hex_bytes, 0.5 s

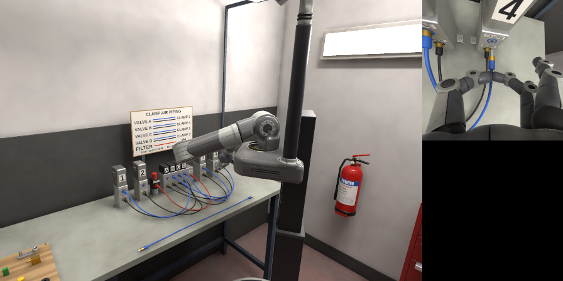R 94 618 1560, -15 82 55, 76 -26 60, 0, tips 0 -13 159, 30 92 178, 0 8 162, -30 91 178. Base. Camera 720, 1 27 96, 100 -2 0

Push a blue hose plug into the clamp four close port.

8977FB85C8138767DFFFF80080080080080D7F48008008008008217F7800800800
